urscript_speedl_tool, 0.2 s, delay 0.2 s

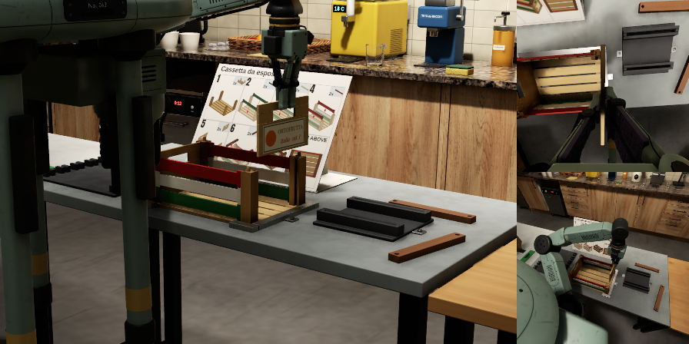R 55 277 1777, 0 100 1, 74 0 -67, 5. Base. Camera 522, 0 24 97, 100 -1 0

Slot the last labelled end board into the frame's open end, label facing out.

speedl(in_tool([-0.007, -0.006, 0.038, 0.00, 0.00, -0.07]), a=5)
rq_move(255)
set_base([0.000, 0.000, 0.00])
